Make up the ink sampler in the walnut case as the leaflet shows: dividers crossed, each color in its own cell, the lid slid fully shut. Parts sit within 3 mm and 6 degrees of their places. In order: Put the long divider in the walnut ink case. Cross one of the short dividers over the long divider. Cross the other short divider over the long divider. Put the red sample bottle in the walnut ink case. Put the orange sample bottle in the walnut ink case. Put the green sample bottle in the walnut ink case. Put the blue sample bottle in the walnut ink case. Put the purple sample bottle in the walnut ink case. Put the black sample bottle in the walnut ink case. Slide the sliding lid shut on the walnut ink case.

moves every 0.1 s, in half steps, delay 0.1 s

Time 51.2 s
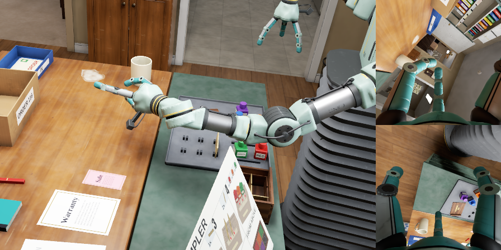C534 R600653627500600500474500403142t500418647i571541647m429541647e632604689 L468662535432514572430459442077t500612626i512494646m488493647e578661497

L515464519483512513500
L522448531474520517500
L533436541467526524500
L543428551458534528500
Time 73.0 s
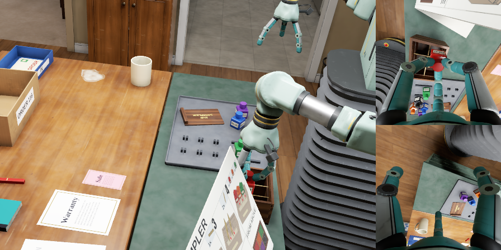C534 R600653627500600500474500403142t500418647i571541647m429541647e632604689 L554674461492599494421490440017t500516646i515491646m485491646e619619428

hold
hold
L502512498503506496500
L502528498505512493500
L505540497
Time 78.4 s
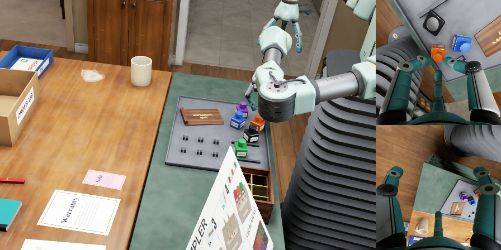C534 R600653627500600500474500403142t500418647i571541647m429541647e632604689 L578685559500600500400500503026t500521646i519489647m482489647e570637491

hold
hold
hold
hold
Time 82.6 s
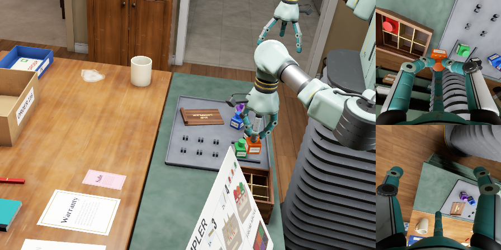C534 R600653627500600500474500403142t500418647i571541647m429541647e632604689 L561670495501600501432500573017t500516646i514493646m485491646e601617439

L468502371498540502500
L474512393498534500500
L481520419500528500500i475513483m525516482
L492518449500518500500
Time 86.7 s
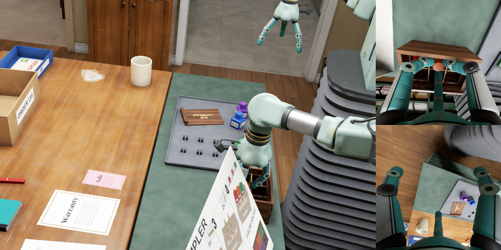C534 R600653627500600500474500403142t500418647i571541647m429541647e632604689 L556692471497600501450498586021t500518646i515491647m482490647e614621430

L501454506500496500500t500502500
L505436527500496500500
L508430553500494500500i502499500
L511444588500492498500t500501500
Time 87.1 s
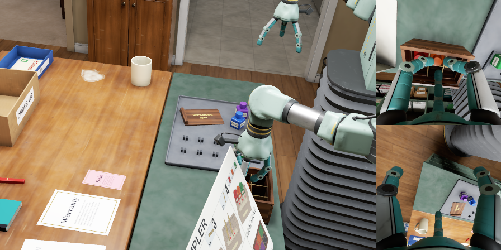C534 R600653627500600500474500403142t500418647i571541647m429541647e632604689 L555685473497600501447498585023t500520646i516491646m482490647e614620430

L513462613500490498500m500499500e433496542
L513480629498488498500t500501500i501499500
L514488635498488498500
L516492638498488498500
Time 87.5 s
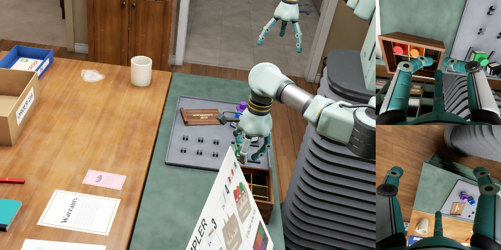C534 R600653627500600500474500403142t500418647i571541647m429541647e632604689 L557680489498600500443499582026t500521646i518490646m482489647e606619435

L516492638500488498500
L514498635500488498500
L514508627500488498500
L513524600500490498500
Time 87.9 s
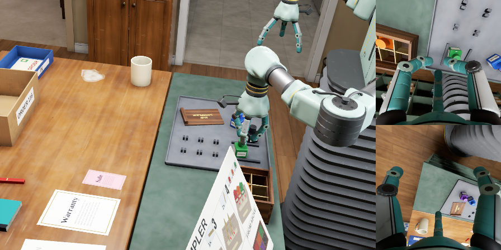C534 R600653627500600500474500403142t500418647i571541647m429541647e632604689 L559679510499600500438500578026t500521646i518489646m482489647e593620446

L511536569500492498500
L507532538
hold
hold
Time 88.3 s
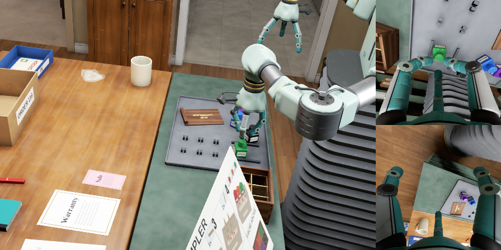C534 R600653627500600500474500403142t500418647i571541647m429541647e632604689 L560684521500600500435500576026t500521646i518489646m482489647e585624455

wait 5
L502498498
hold
hold
hold
L502514500500494500500t500504500i503498500m497499500
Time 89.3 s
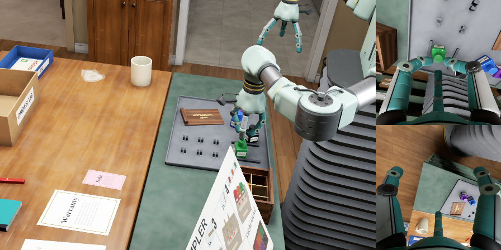C534 R600653627500600500474500403142t500418647i571541647m429541647e632604689 L560685522500600500434500576026t500521646i518489646m482489647e584625456

L500532500500488500500
L500542500500488500500i502499500
L502540500m499499500
L502526500
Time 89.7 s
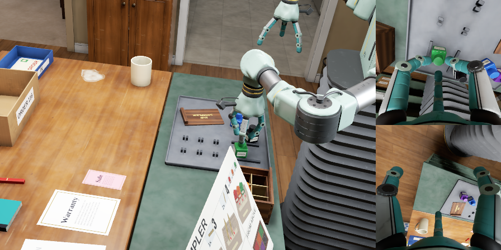C534 R600653627500600500474500403142t500418647i571541647m429541647e632604689 L560689522500600500431500573032t500525646i521488646m479488647e585627456

hold
hold
hold
hold
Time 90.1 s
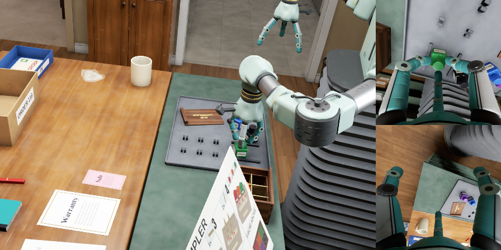C534 R600653627500600500474500403142t500418647i571541647m429541647e632604689 L560692522500600500430500572033t500525646i521488646m479488647e585629456

L502498500500502500500t500497500i497502500m504502500
L502498500500504500500t500496500i496502500m504503500
L502498500500506500500i496502500m504503500
L502498500500506500500t500496501i496502500m505503500
L502498500500508500500t500496501i496503500m505503500
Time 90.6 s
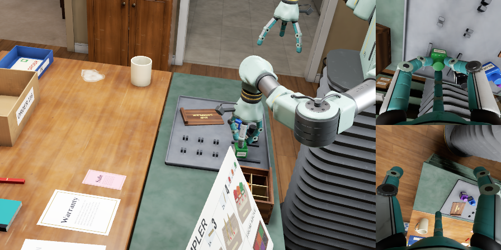C534 R600653627500600500474500403142t500418647i571541647m429541647e632604689 L560693522500600500431500573025t500521646i518490646m483490647e585629456

Lt500496500i496503500m501500500
L502498500500508500500t500499499i499501499m502501499
L502494498t500492496i489506494m512507493
L502474500500506500500t500485493i482510489m520511488
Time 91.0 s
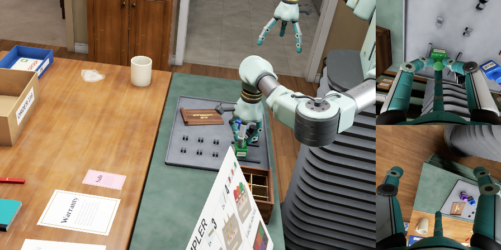C534 R600653627500600500474500403142t500418647i571541647m429541647e632604689 L560693522500600500434500575021t500519647i516491647m484491647e585629456

L502444498t500484493i481511489m521511488
L503408496500506502500t500485493
L503384486500508500500t500486493
L499388453500512500500t500484492i479512487m522513487
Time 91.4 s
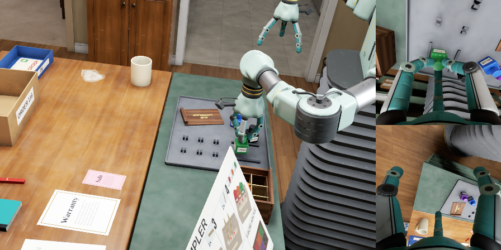C534 R600653627500600500474500403142t500418647i571541647m429541647e632604689 L560687521500600500436500577018t500517646i515491646m486492646e585626456

L496406416500514500500t500482490i476513484m524514484
L492440382500514500500t500480489i474514482m526515482
L492466362500514500500
L492488354500514500500
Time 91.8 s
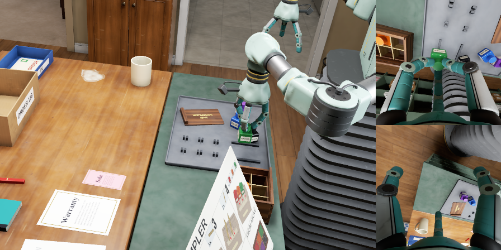C534 R600653627500600500474500403142t500418647i571541647m429541647e632604689 L559672511500600500442500581017t500516646i515492646m486492646e590617448

L492498356500514500500
L493510378500514500500
L496520405500512500500
L499520443
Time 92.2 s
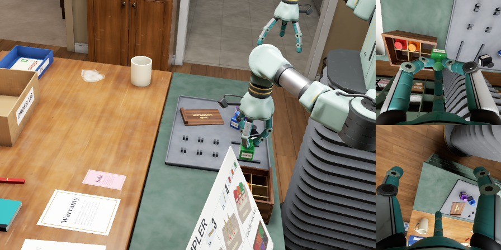C534 R600653627500600500474500403142t500418647i571541647m429541647e632604689 L557671489500600500448500585017t500516646i515492646m486492646e604615436

hold
L502502490
hold
hold
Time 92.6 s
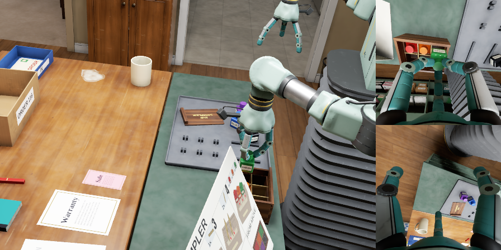C534 R600653627500600500474500403142t500418647i571541647m429541647e632604689 L557674482500600501451500587017t500516646i515492646m486492646e608616433

hold
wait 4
L502512502498498498500
L502528502
L502540502
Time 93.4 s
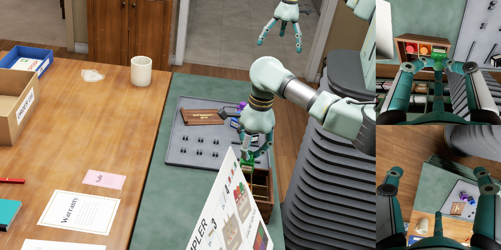C534 R600653627500600500474500403142t500418647i571541647m429541647e632604689 L557674482500600500451500587017t500516646i515492646m486492646e608616433

L502544500500498498500
L502542500
L504542501
L504542499504500503500
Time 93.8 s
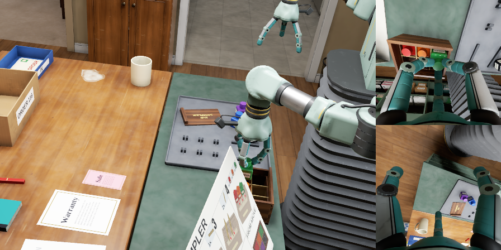C534 R600653627500600500474500403142t500418647i571541647m429541647e632604689 L557681482502600500450501586017t500516646i515492646m486492646e607618434

L506542499505500507500
L507542497508500510500
L507538497508500510500
L505526497
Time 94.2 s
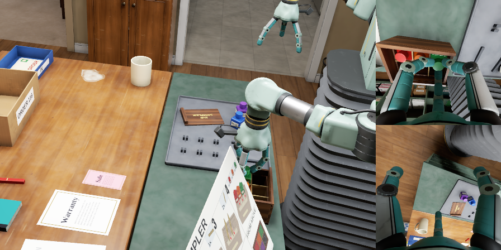C534 R600653627500600500474500403142t500418647i571541647m429541647e632604689 L557688482500600502449498586017t500516646i515492646m486492646e609620433

L504514499
hold
hold
Li474513483m527515481
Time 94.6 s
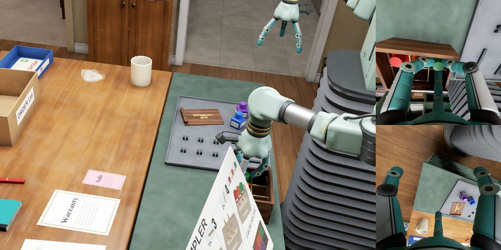C534 R600653627500600500474500403142t500418647i571541647m429541647e632604689 L557692481497600505450494586017t500516646i515492646m486492646e611621432

hold
Lt500485492i480510488m521511487
L502496500500498500500t500495498i493504497m508504497
L502496502500496500500t500501500i501500500m499500500
L502496502500494500500t500502500i502499500m498499500
L502494502500494500500t500502500i502499500m498499500
